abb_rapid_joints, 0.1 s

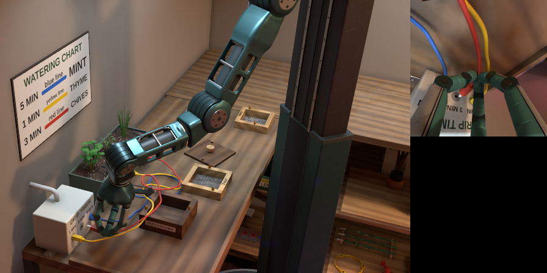R joints -12 25 59 -25 -95 -43, 535 57 53, 28 12 -95, 48 84 25, 1, tips 0 -13 153, 6 3 151, -6 3 153. Torso joints 813. Base. Camera 838 1217 1042, -38 -78 -50, -91 41 6
MoveAbsJ [-11.7,25.2,58.6,-24.8,-95.0,-43.3], vmax, fine, tool0;
g_MoveTo 0.8;
Set_thumb [0.0,-12.7,153.5];
Set_index [5.8,3.4,151.5];
Set_middle [-5.7,3.3,153.0];
Set_torso [812.9];
Set_base [0.0,0.0,0.0];

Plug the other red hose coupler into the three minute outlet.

MoveAbsJ [-11.7,25.4,58.0,-24.8,-94.5,-43.2], vmax, fine, tool0;
g_MoveTo 0.0;
Set_thumb [0.0,1.2,146.7];
Set_index [-5.9,-3.3,143.8];
Set_middle [8.0,-4.5,144.2];
Set_base [0.2,0.0,0.0];
